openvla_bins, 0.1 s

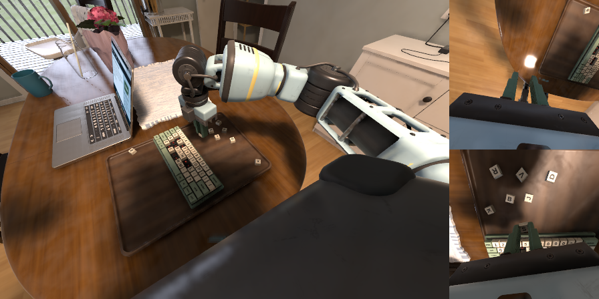R -77 -61 505, 0 61 79, 73 54 -41, 17. L -355 83 149, 1 62 79, 81 -46 35, 25. Base. Camera 428, 0 -61 -79

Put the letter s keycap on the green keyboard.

108 132 126 128 135 137 25 128 128 128 128 128 128 59 128 128 128
